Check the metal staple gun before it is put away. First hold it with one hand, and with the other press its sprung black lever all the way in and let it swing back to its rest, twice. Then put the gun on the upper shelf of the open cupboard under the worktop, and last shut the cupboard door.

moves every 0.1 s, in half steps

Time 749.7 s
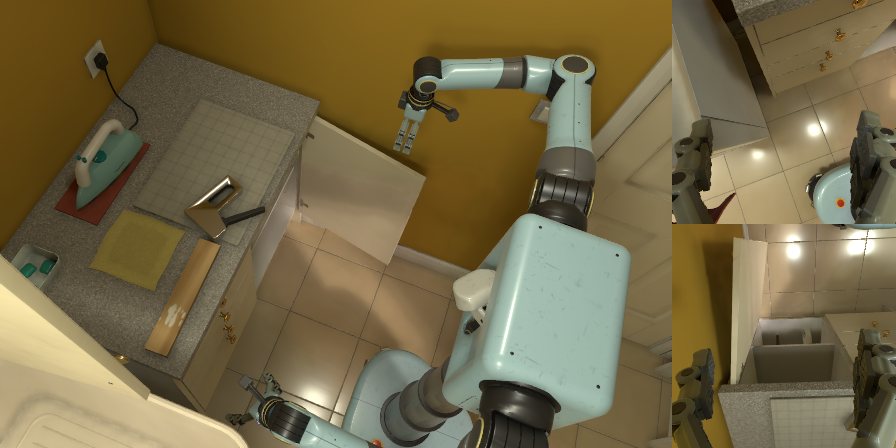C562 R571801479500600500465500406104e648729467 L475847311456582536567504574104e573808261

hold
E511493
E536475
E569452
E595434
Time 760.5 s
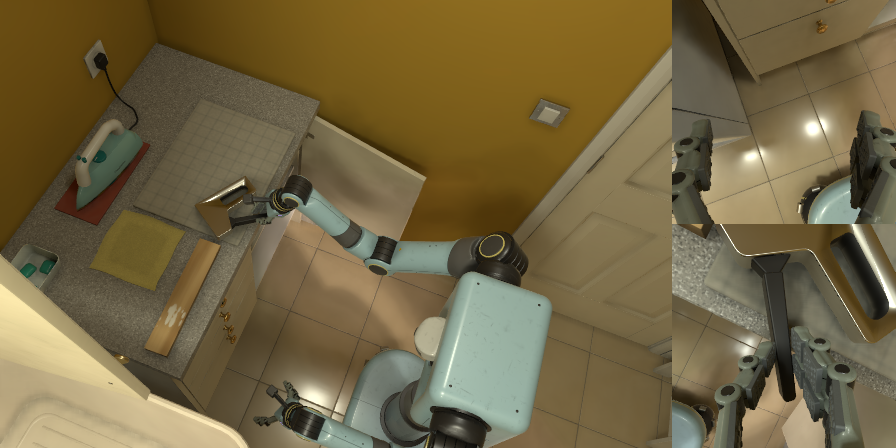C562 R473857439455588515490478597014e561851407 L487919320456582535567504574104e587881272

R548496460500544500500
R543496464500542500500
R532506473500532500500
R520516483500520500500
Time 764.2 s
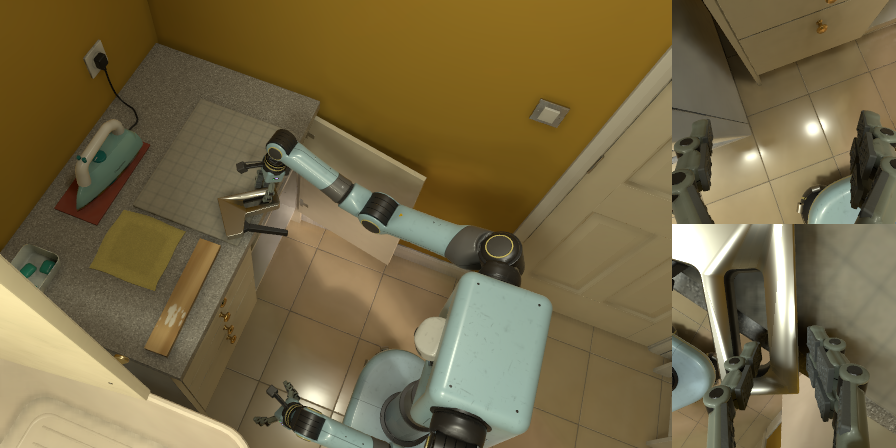C562 R473862462477597492471501596040e554826429 L487919320456582535567504574104e587881272

R517508504
R512502504
hold
hold
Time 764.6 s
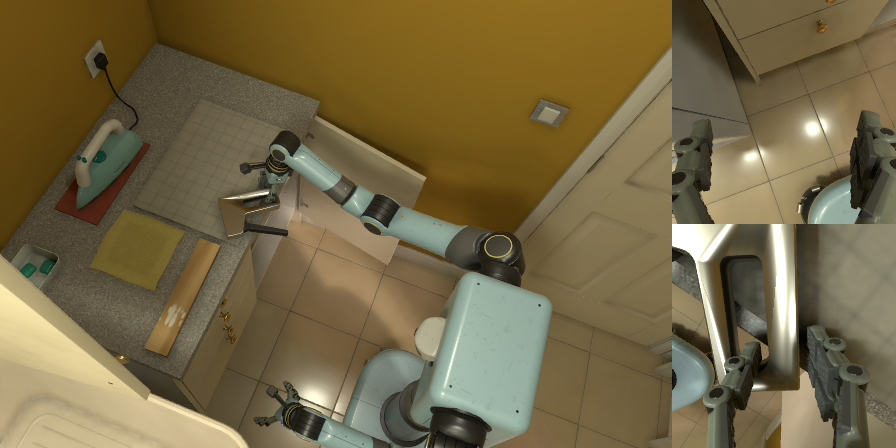C562 R475863463477597493471500596040e555828429 L487919319456582535567504574104e587881272

hold
R503500501500500500460
hold
hold
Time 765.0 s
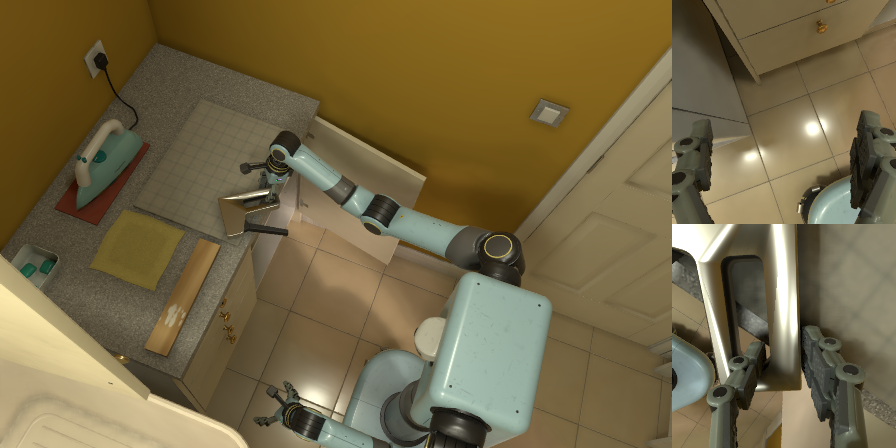C562 R475863463477597493471500596027e556829429 L487919319456582535567504574104e587881272

hold
hold
hold
hold
hold
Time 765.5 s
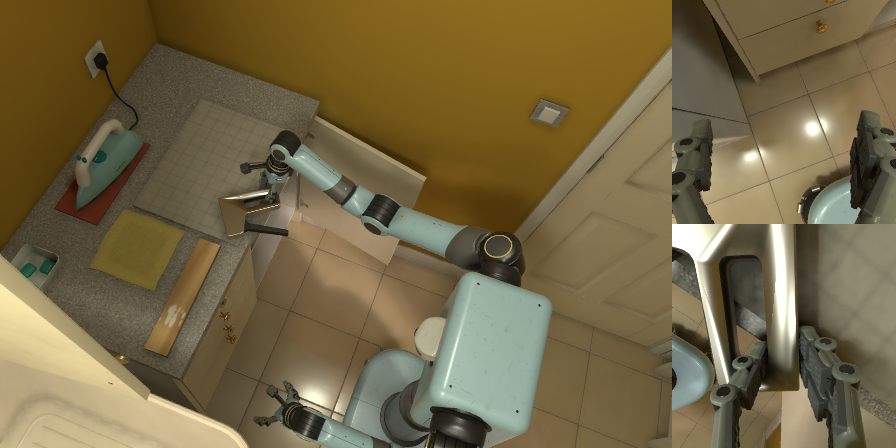C562 R475863463477597493471500596024e556829429 L487919320456582535567504574104e587881272

R504486502504500502500
R507468503506500506500
R508448505509500511500
R507434500508500514500
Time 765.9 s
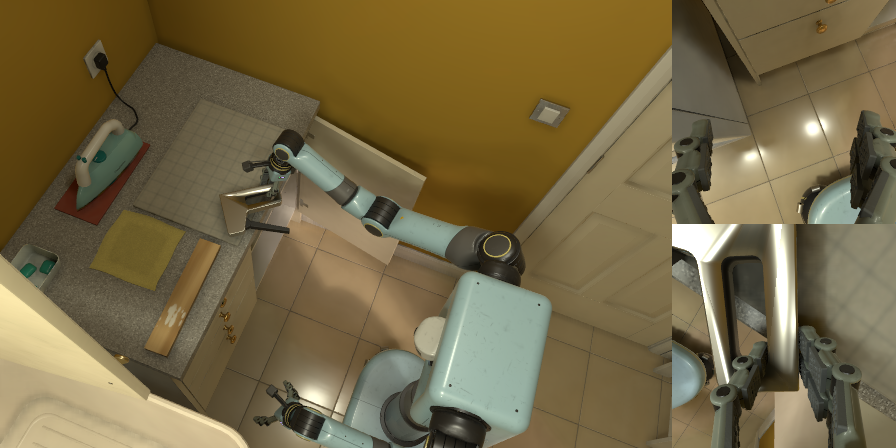C562 R477858464474597499471493595025e557831429 L487919320456582535567504574104e587881272

R508424502508500516500
R509424504508498516500
R509436504507500515500
R508452502505500511500
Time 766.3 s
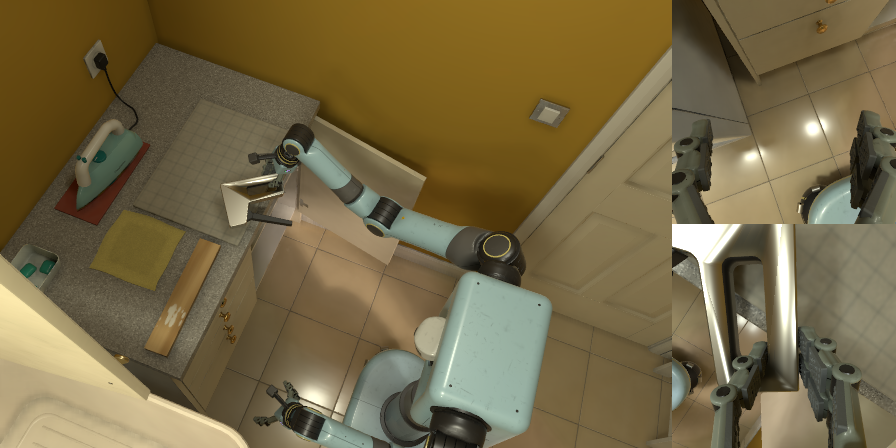C562 R478845464467594506471484594024e558833430 L487919320456582535567504574104e587881272

R504472500
hold
hold
R483482477489498509500 L491476501495510510500
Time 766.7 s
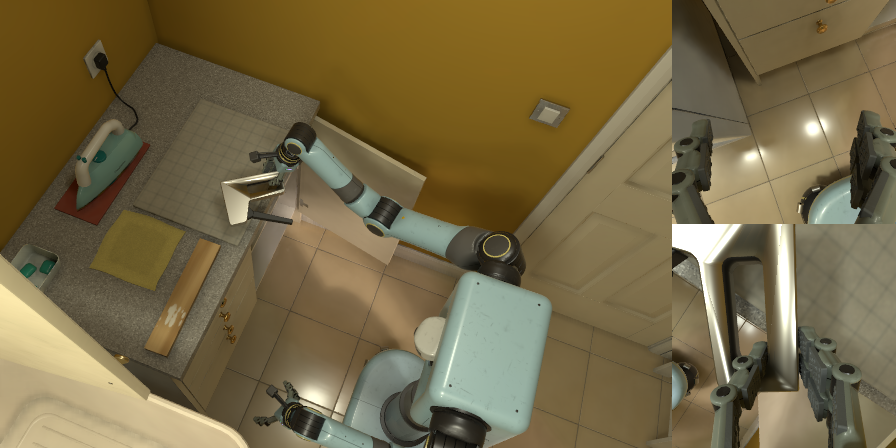C562 R478843465466594507471483594024e558832430 L487918320456582535567505574104e587881272

R469470454477496517500 L482452502488520522500
R452454426465494524500 L471424502481528533500
R445448412460494527500 L466412502478532540500
R439440406459494528500 L464400503475534544500
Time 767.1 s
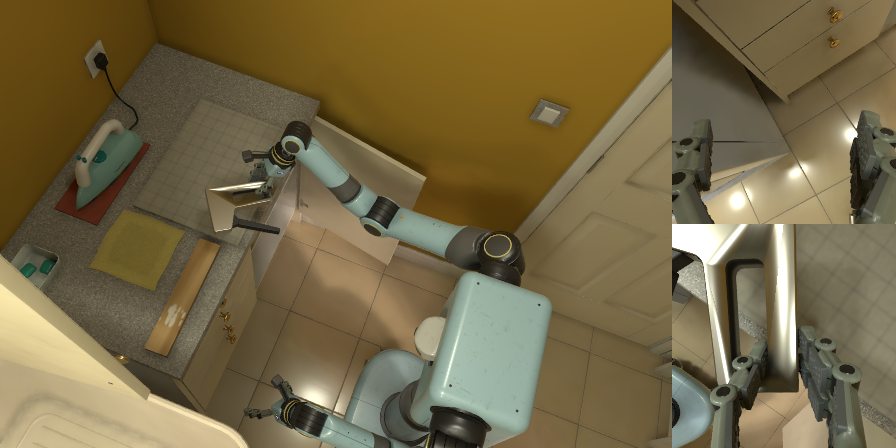C562 R468836450453587486469499595025e556829428 L481903320444575535576531557104e586881274

R438442404457494529500 L466400502474534545500
R439442406457494529500 L467398504472534546500
R442444407457492529500 L467396507470534547500
R442440407459492528500 L468394508470532547500
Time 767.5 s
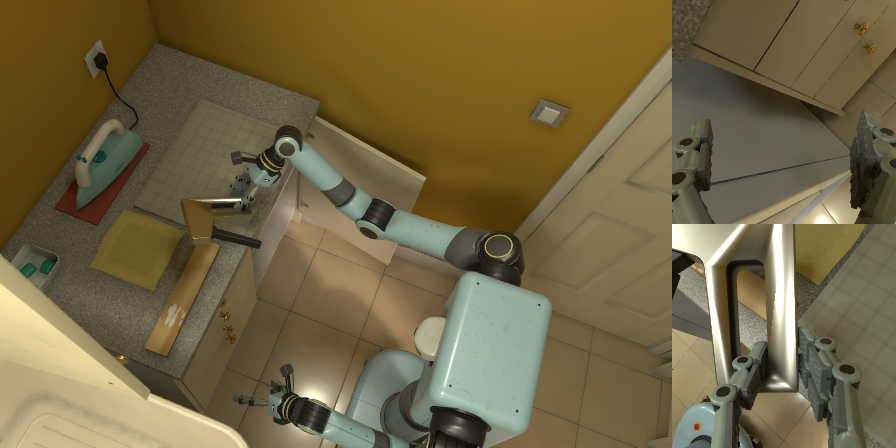C562 R456826432441571462463519591025e552827425 L474883321430562536572563529104e583881277

R442438404457492529500 L470396509469532545500
R444436403457494529500 L471396511469530545500
R447438404457494529500 L472396513469530545500
R445438405456494528500 L475396516470530547500
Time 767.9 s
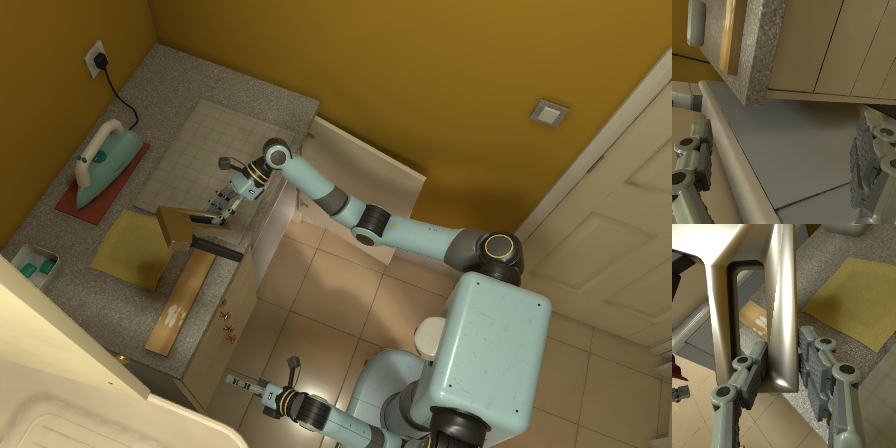C562 R445814413433547443455535582024e549825419 L468862323421547540551586500104e577881281

R448438405456494528500 L477396517469528548500
R450438404458496527500 L480396517469526548500
R453436407459496528500 L481396519469526548500
R452436405459496528500 L484396520466526547500
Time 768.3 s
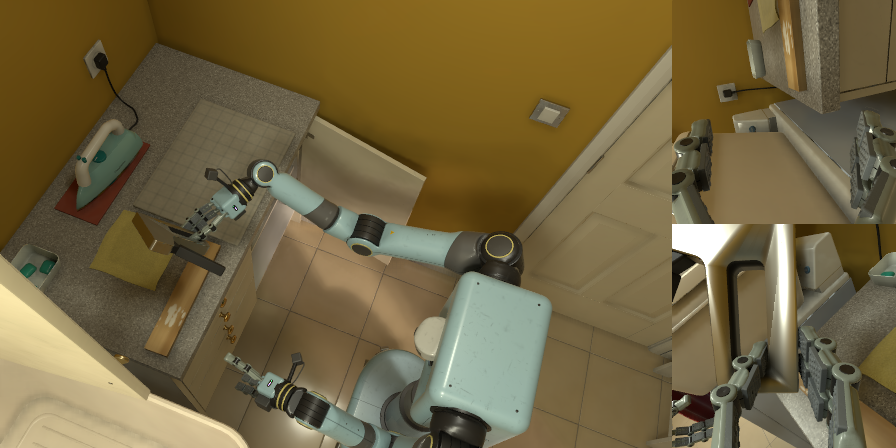C562 R434803394429517431445548569024e545824411 L464842327417530546518594472104e568879283

R453436407459496528500 L485398521466524547500
R462442417464498522500 L489396524467522549500
R473454434470498516500 L492396524468522551500
R486470462483500511500 L493396526468520551500
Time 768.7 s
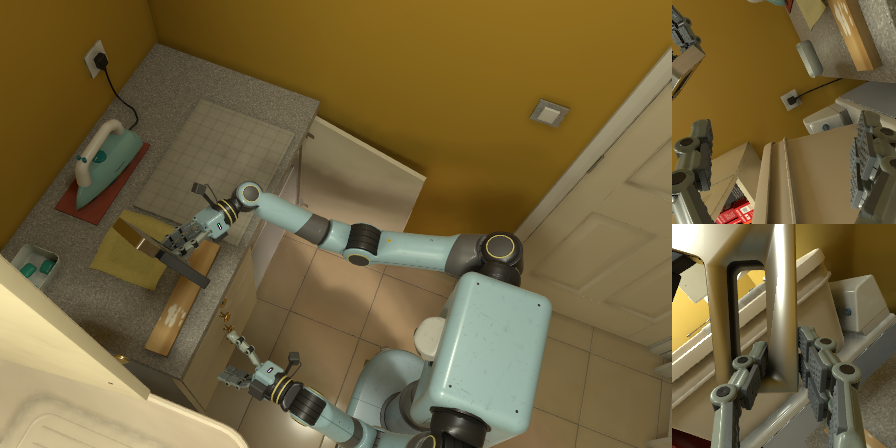C562 R427794379430492429437555556024e542821403 L461821332417513554482585451104e557877286

L494396528467520549500
L495398529467518549500
L496398531466518552500
R503494498 L496402531466518552500
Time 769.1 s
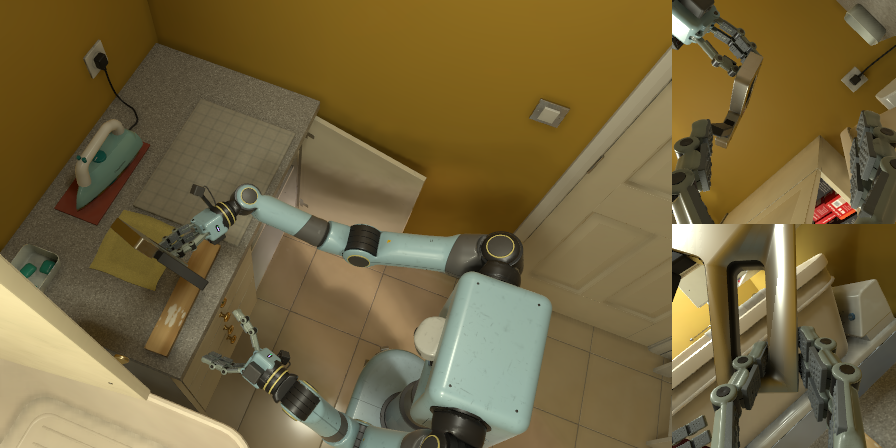C562 R426793379430492429437554556024e541820402 L459801338422499563449559438104e544871289

L497400530466518552500
L499402532467516549500
L500402531468514551500
L503416527473512543500
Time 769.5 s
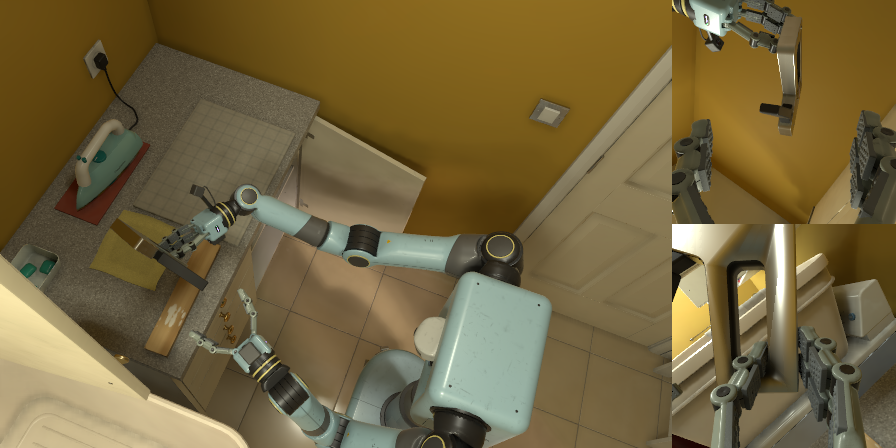C562 R426793379430492429437554556024e541820401 L458782344431489572428522435104e530862291

L504434518479510534500
L505462508488506519500
hold
hold
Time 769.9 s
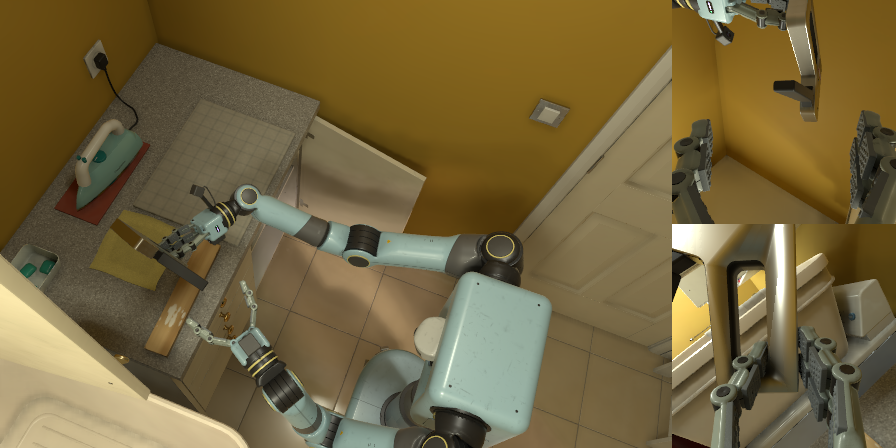C562 R426793379430492429437554556024e541820401 L459776346435487575424509436104e523856292

L504498500501500502500
hold
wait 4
L503498498
hold
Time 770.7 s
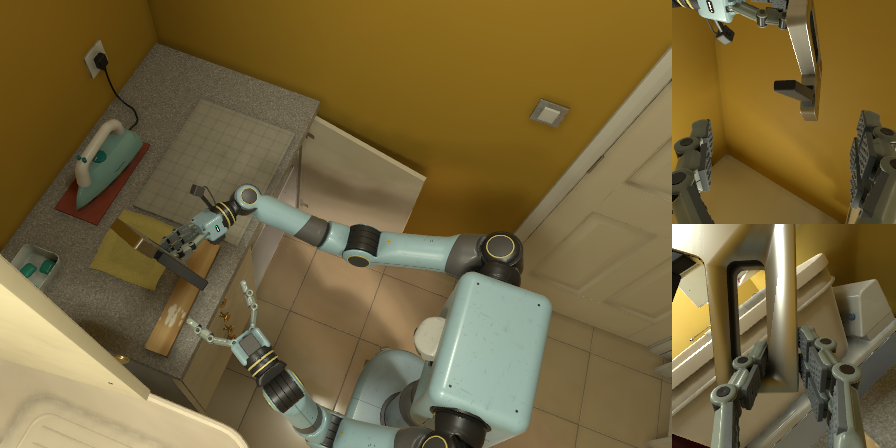C562 R426793379430492429437554556024e541820401 L459776346435486575424509436104e524857292

hold
L504498500
hold
hold
L484500520500500493500
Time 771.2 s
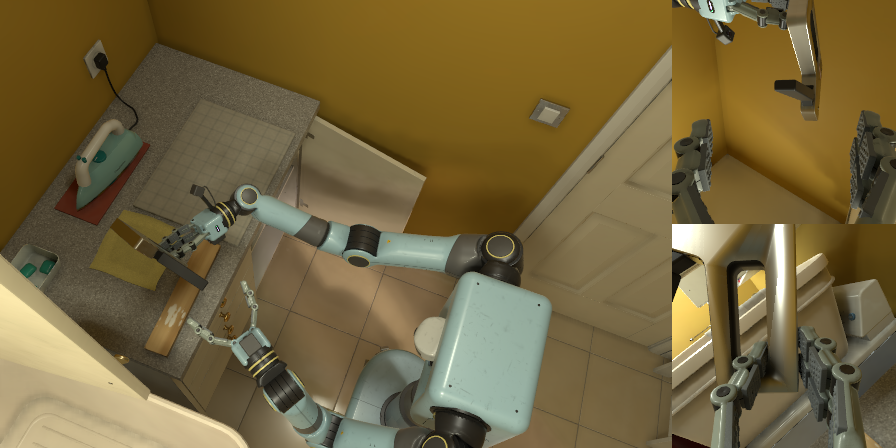C562 R426793379430492429437554556024e541820401 L459776346435486575424509436104e524857292

L463500539500498486500
L452502556501498483500
L452502556501496483500
L454502550501496483500
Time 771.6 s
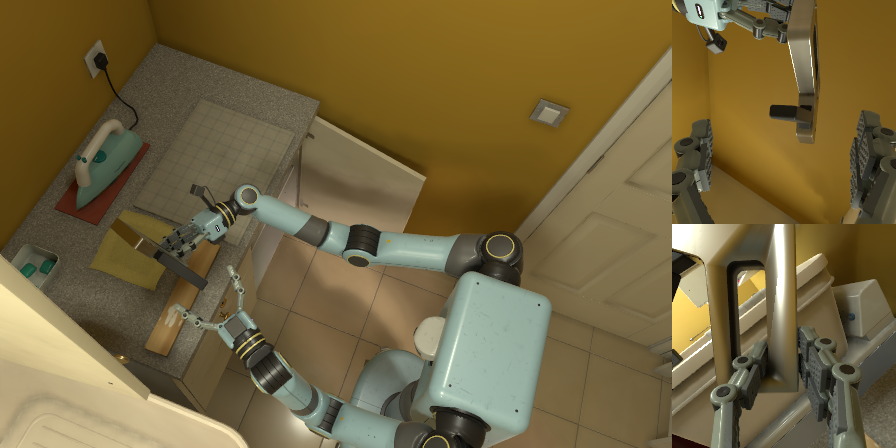C562 R426793379430492429437554556024e541820401 L450776356434493574426517435104e523851303

L454500550500496481500
L452502551500498481500
L453502553501498483500
L455502552501498490500
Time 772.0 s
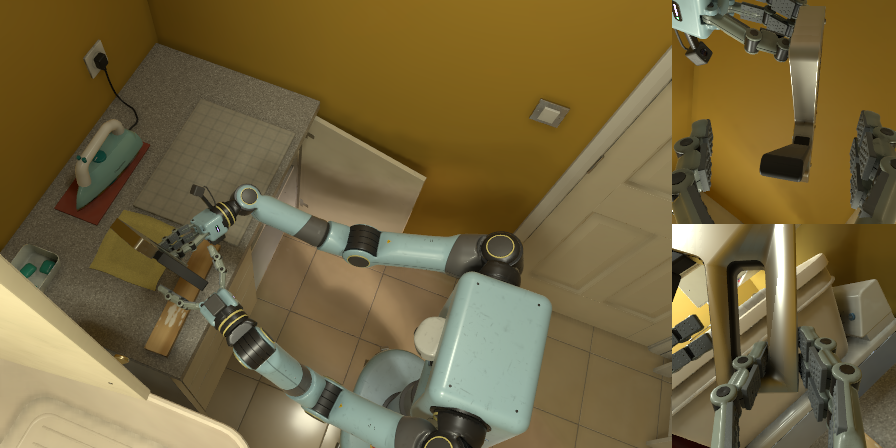C562 R426793379430492429437554556024e541820401 L440777366432501574429526434104e520843310

L457500548
L472498531
hold
hold
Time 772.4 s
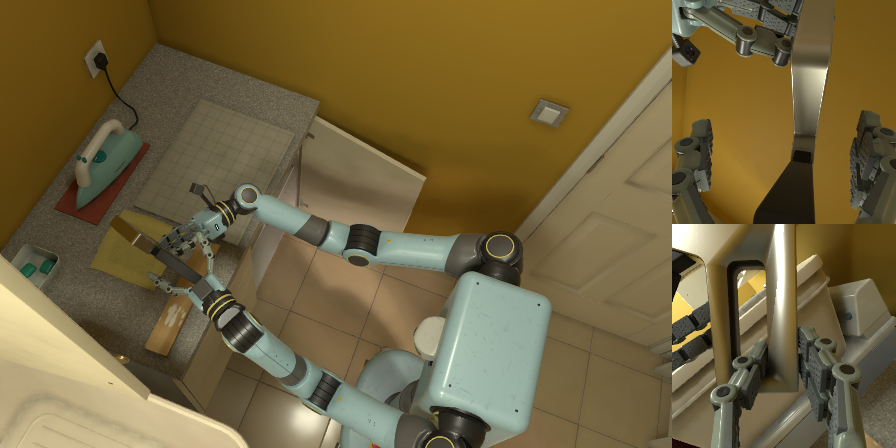C562 R425794380428492431439557556024e541820402 L435777372432503573430527434104e518839313

R510488486501496506500
hold
hold
R520478476 L487512513
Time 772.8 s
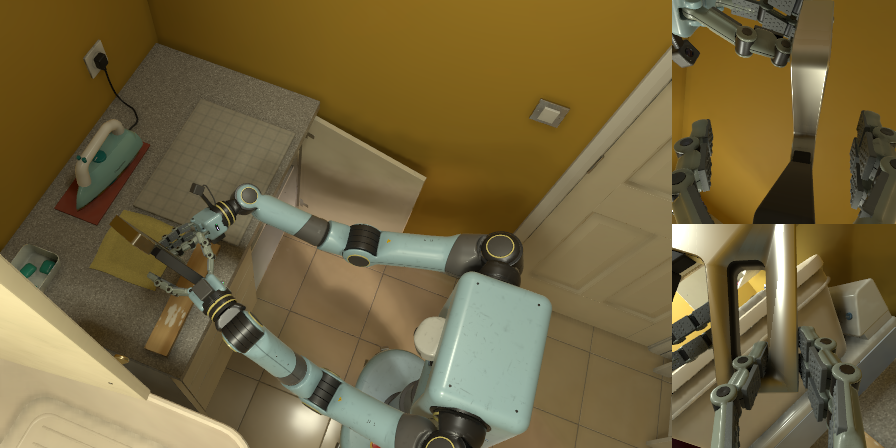C562 R425794380428492431439557556024e541821402 L435777372432503573430527433104e518839313

R537464461 L473528524
R558444438 L437558554
R572432422 L409580578
R564442425 L422568572
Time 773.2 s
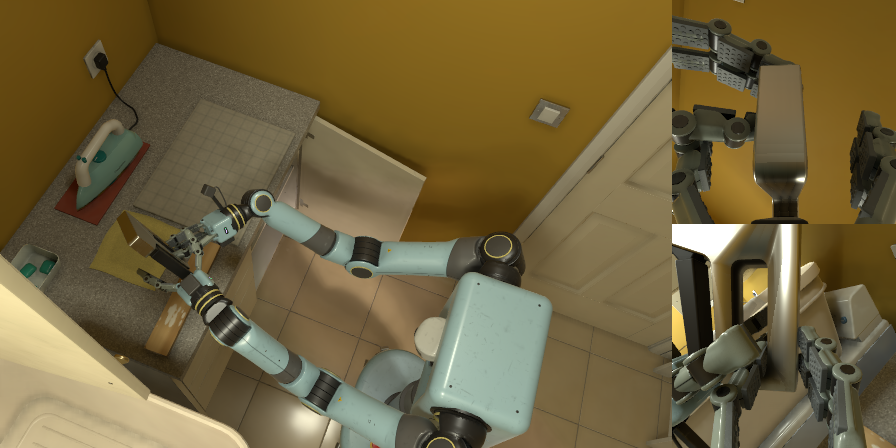C562 R430790379422494437445556563028e544829397 L426785378432504573430527433104e518838313

R503496498497498499500 L507494496500500500500
R510482486
hold
L484514527
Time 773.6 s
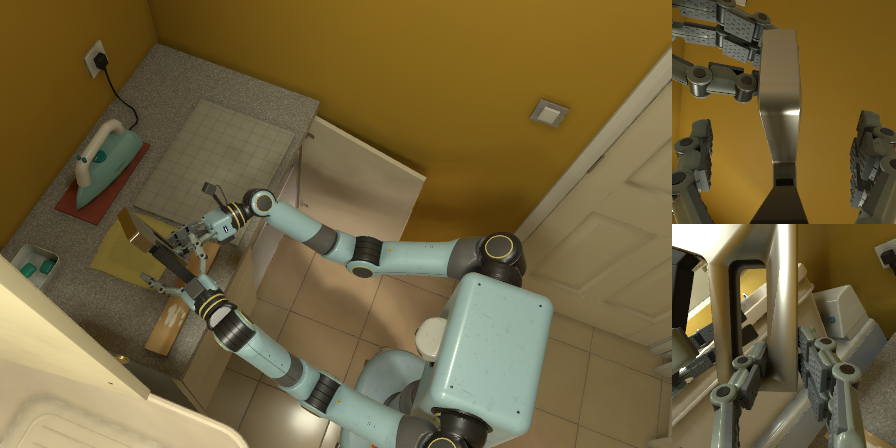C562 R429791381420496440449557565025e544829398 L430781373432506573431526433104e517838312

hold
hold
R509476469496482509500 L512498504506498506500
R497484473495478510500 L533486489509498506500
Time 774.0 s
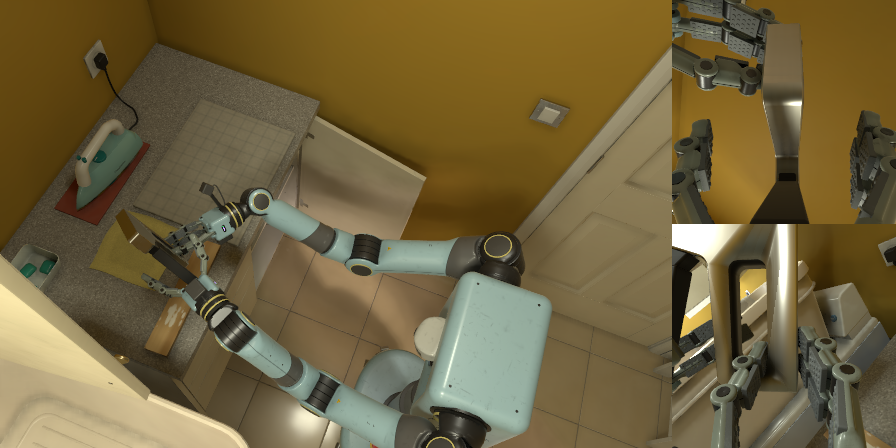C562 R428792381423495437445556563025e544829399 L432780372431506572431526432104e517838312

R487490480495476510500 L543480482
R485492488493482507500 L542480481508500505500
R491490494 L532486487
L518488491
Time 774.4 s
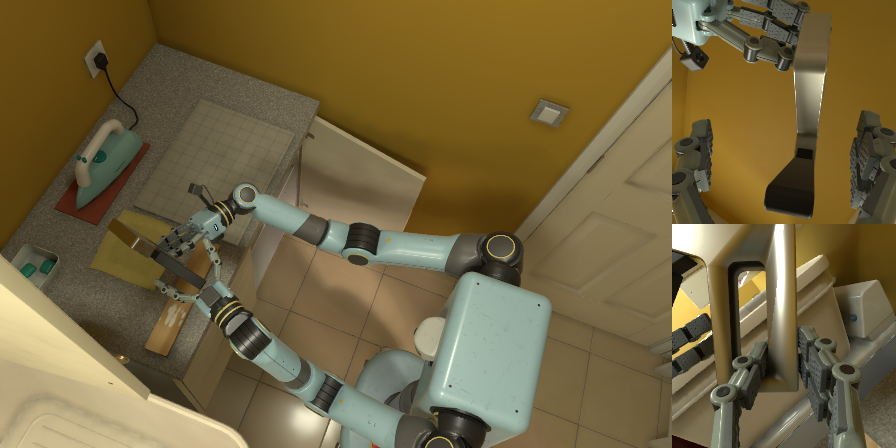C562 R425792379430491429438555555024e541818402 L439777368431503572431527433104e520841313

R503494501498500504500 L506496499504500502500
R503494501498500504500 L502496499
hold
hold
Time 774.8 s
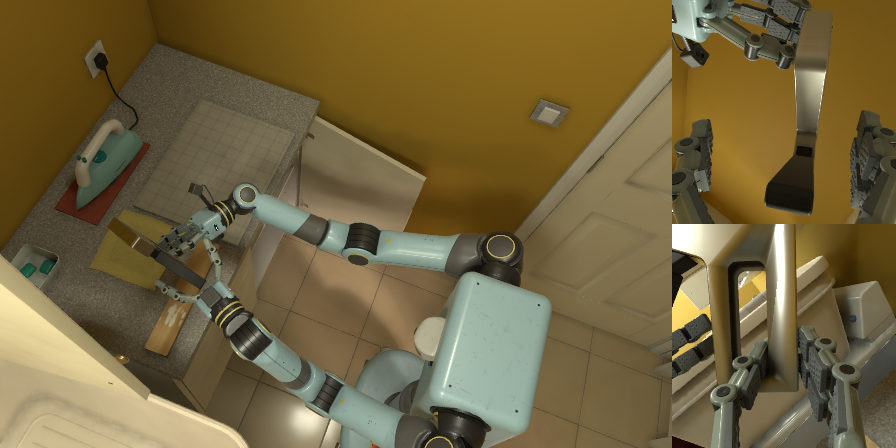C562 R425792379430491429437555555024e541819402 L439777368431501572430527433104e520842312

hold
hold
R503494498 L503496498
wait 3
R506496499 L486498516499500498500
R510496496499500503500 L473498529
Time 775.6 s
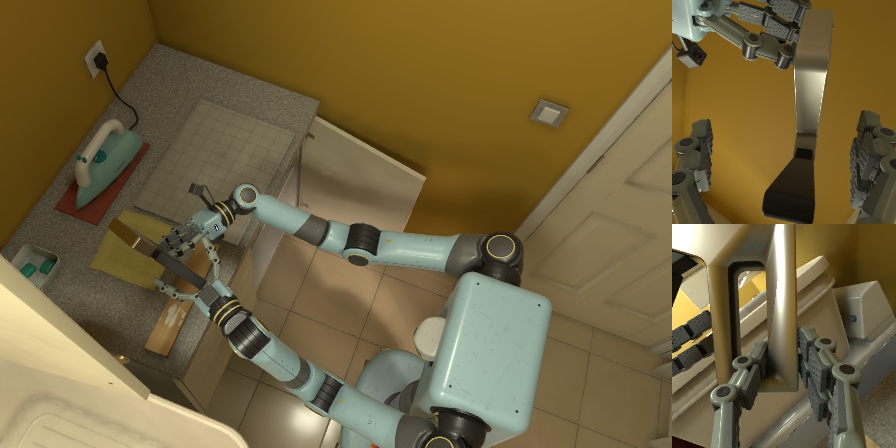C562 R426792379430491429437555555024e541819402 L437777370431502572431527433104e520841313

R510498496 L477498524497502499500
L492498510
hold
L499500503500500500500
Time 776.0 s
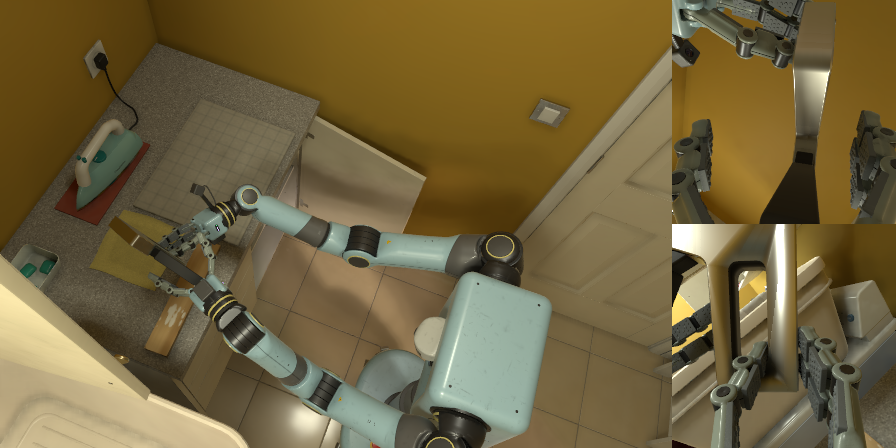C562 R426793379428491431439556556024e541821401 L435776372431503573431527433104e519839313

hold
hold
R521480480 L485514517
R536466463 L465530531
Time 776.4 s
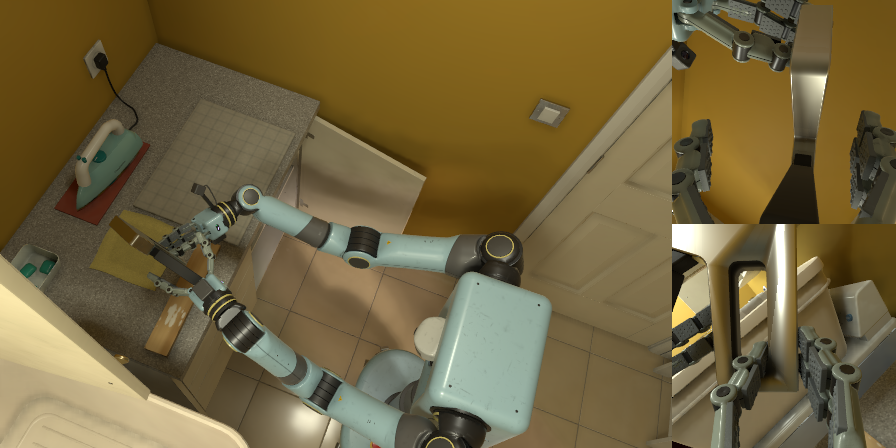C562 R426792379427492432441557557024e542822401 L434778372431503572431527433104e519839314

R559446440 L431562560
R572434419 L408582579
R563444423 L421572573
R503496498500498500500 L507494496500500500500
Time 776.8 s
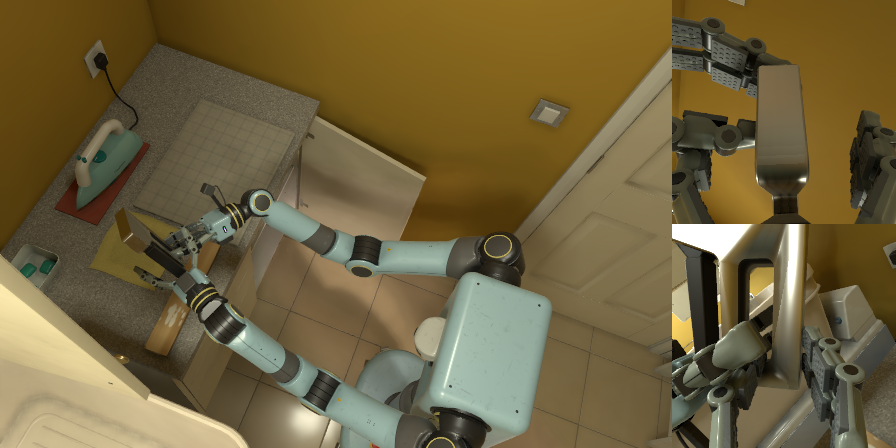C562 R429791380422494438446557562035e544829398 L424787379432504573430527434104e517837313

R514480484
hold
hold
L479520527
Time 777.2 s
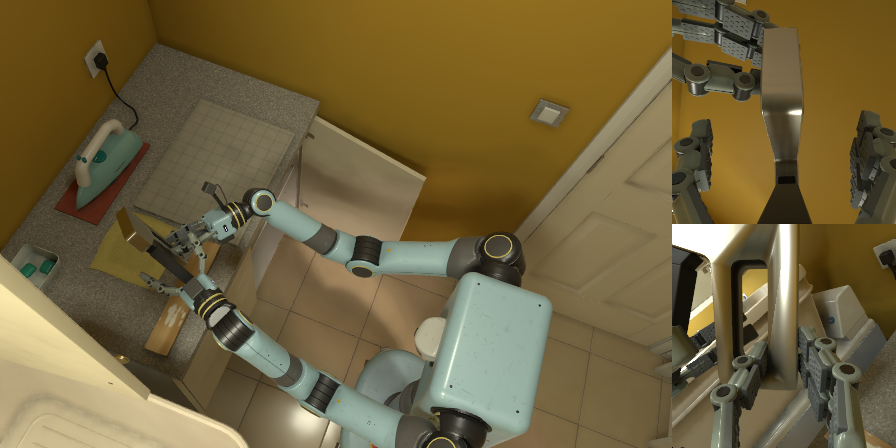C562 R429792382420496441449557565025e544830398 L429781374432506573431527433104e517838312

R514476470
R515472467495486508500 L495508515
R507480470496482509500 L515500502
R493490474496478509500 L531492493505498504500
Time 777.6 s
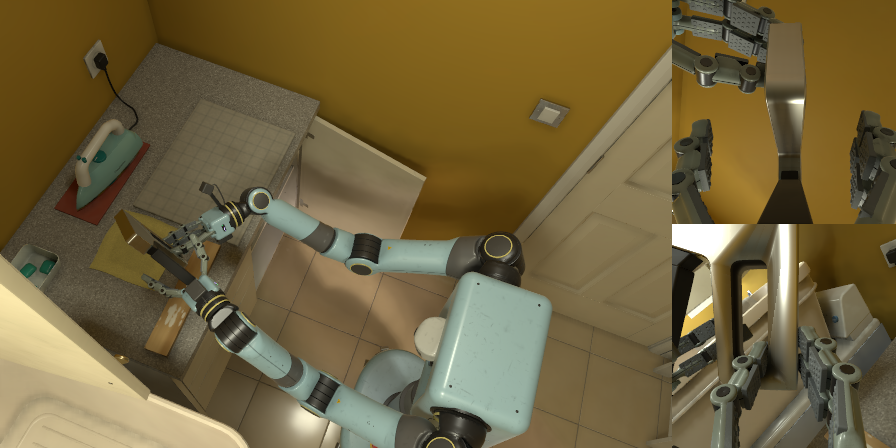C562 R428792381423495437445556562025e544828399 L432780372431506573431526433104e517838312

R486494478494478509500 L543484485508498505500
R486494485494482509500 L540482482
L526490489
L513492494
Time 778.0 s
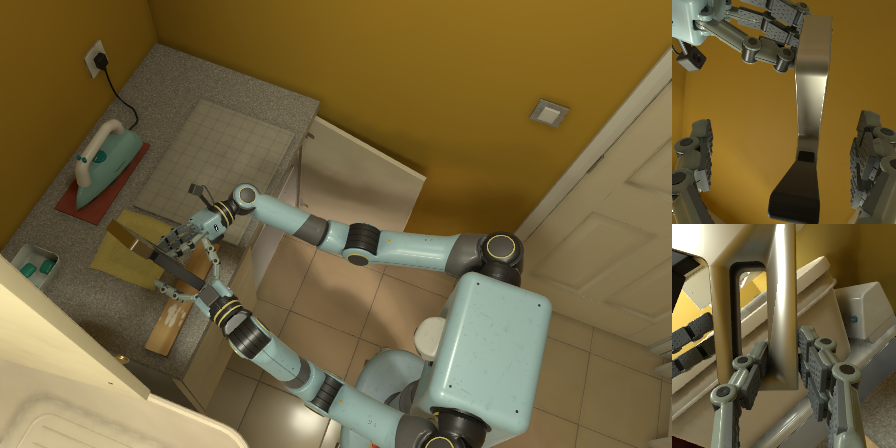C562 R425792379430490429437555555024e541819402 L438777369431503572431527433104e520841313

hold
hold
L503496498501500502500
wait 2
R504498502
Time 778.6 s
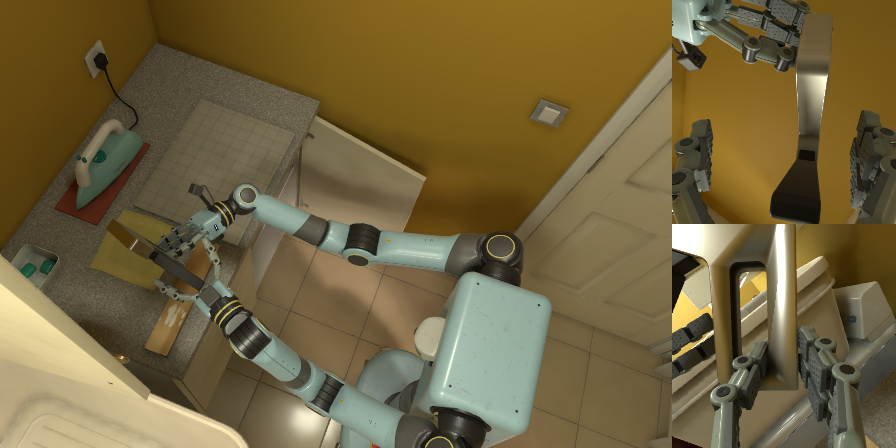C562 R425792379430491430437555555024e541819402 L438777369431502572431527433104e520842313

R516510518506496501500
R530526540513494501500
R547542565523492502500
R559554579527490502500
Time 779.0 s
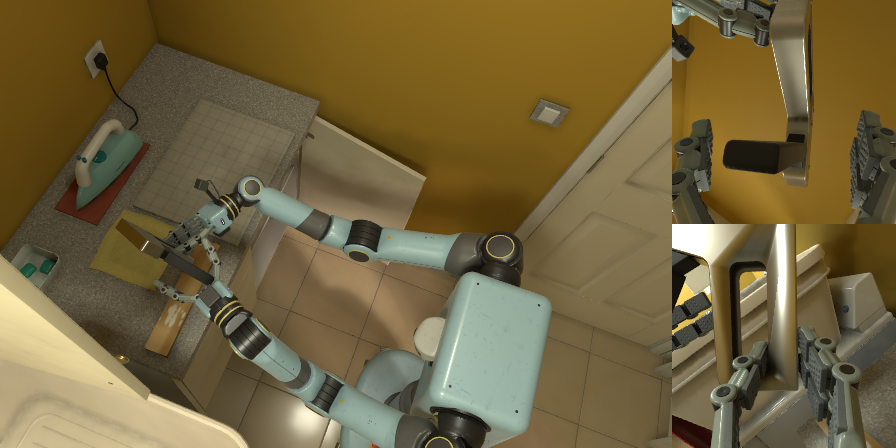C562 R430798386432498426435549558024e543821406 L438777369431502572431527433104e520842313

R565562585531488500500
R566562584531488500500
R566562584529488498500
R567560585529490498500
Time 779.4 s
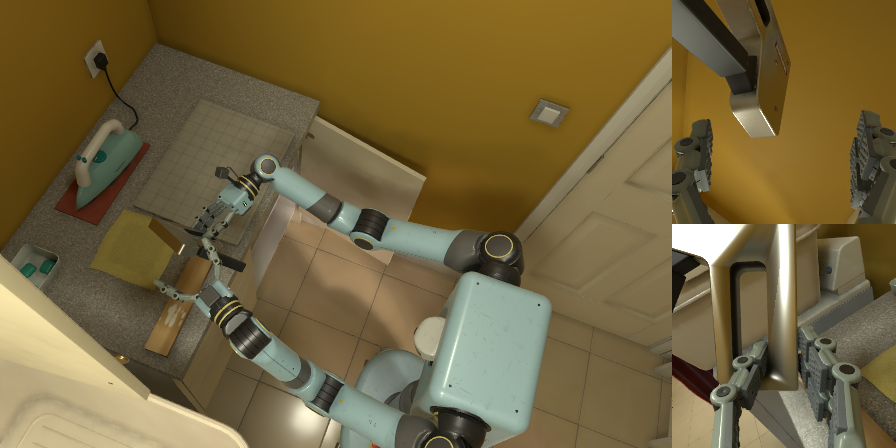C562 R443811402439516422430535562024e548826417 L438777369431502572431527433104e520842313

R567560585529490498500 L504498500
R567562585531490500500
R567560585531490500500
R570562586529490498500
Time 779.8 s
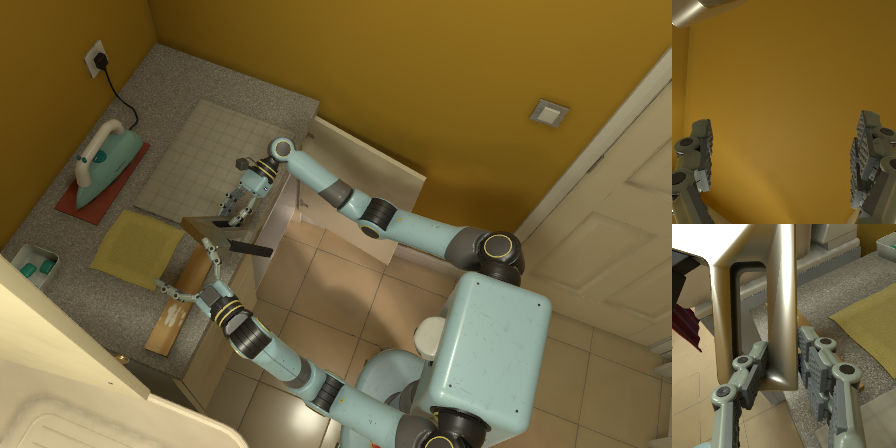C562 R456824419445535424426521564024e554829427 L438777369431502572431527433104e520842313

R570560586529490498500
R569560584528490499500
R571560583528490499500
R572558585528490496500
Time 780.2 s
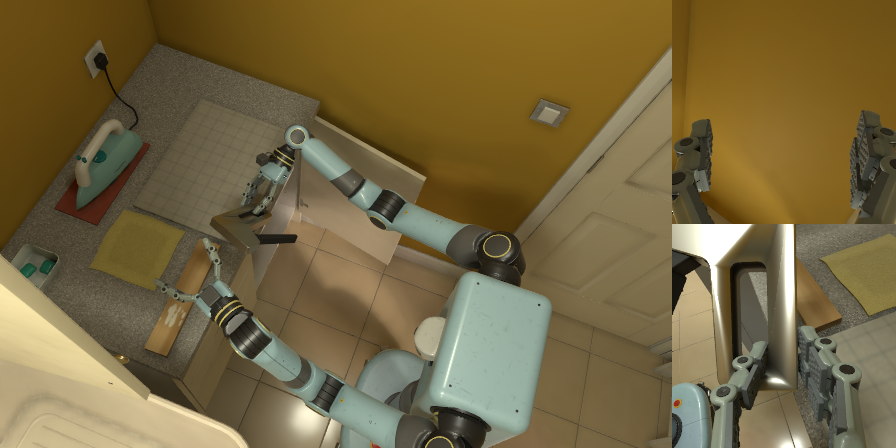C562 R469836436451552430421507561024e562831435 L438777369431502572431527433104e520842313

R573558586528490496500
R573558586529490498500
R574558584528490499500
R574558584527492497500 L507498493
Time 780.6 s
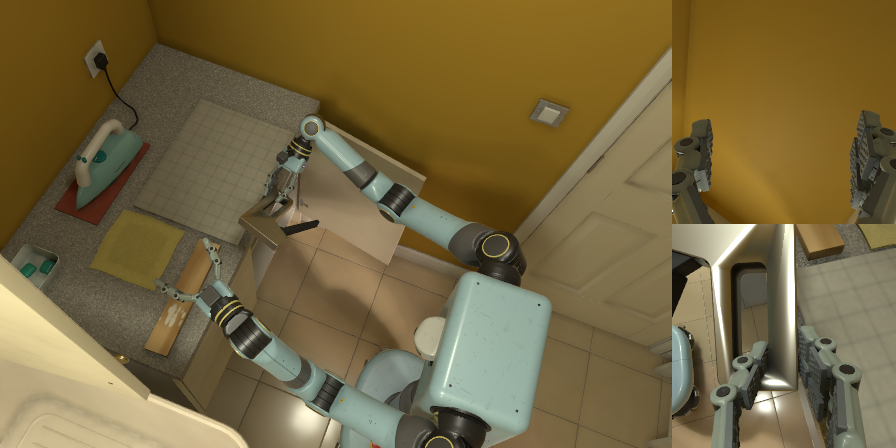C562 R483849453456568441417494555024e570834442 L438777369431502572431527433104e520842313

R572558585527492497500 L532498468
R573558586529490498500 L561496439
R575556585529490498500 L578494421
R573554582527492497500 L579490420
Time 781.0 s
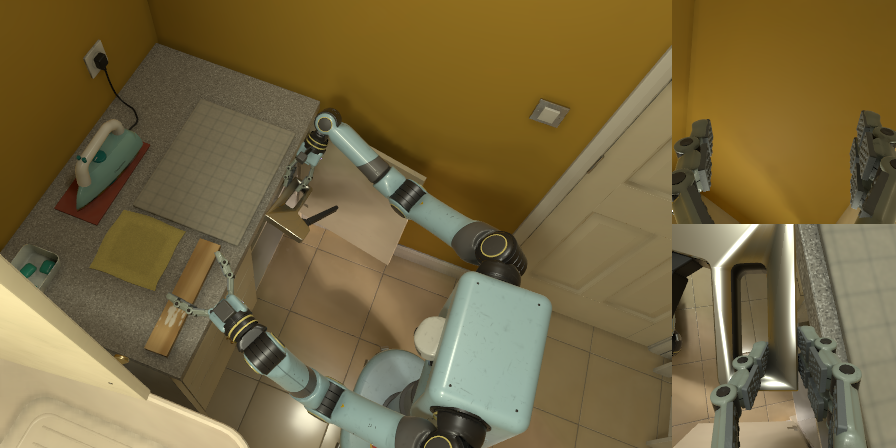C562 R497861470461581455413484546024e579837447 L448777359431502572431527433104e522847309

R562546572521492496500 L572472438500502504500
R549536556517494497500 L563452458504504510500
R529516531508496497500 L540456477
R515504512
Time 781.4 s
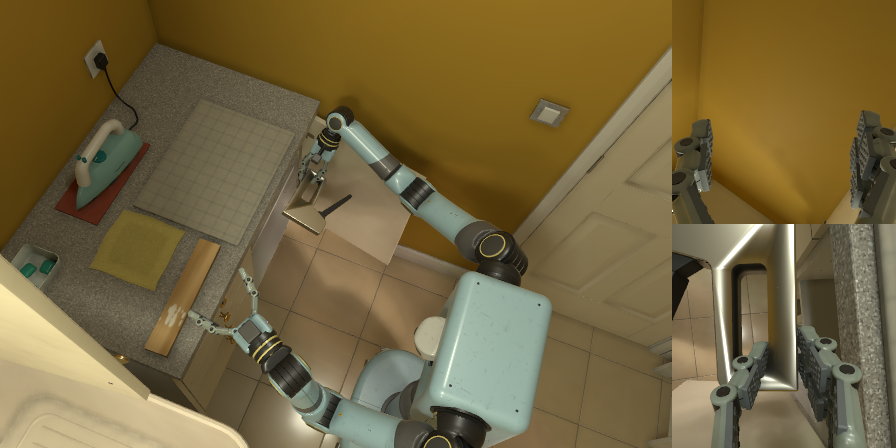C562 R506869482464587467411479540025e586838450 L460770350431498573429525434104e520848304

hold
hold
hold
R503492498494500501500
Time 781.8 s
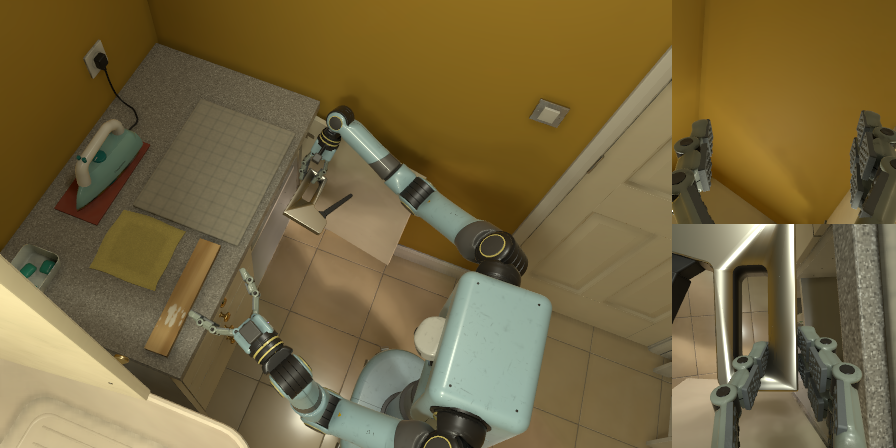C562 R506870482465587466411479539025e585838451 L460770350432498573429525434104e520848303

hold
R503498498493500500500 L502502499
R502506496e498508501 L502510499e499512503
R501514497e499520503 L502520499e498520501
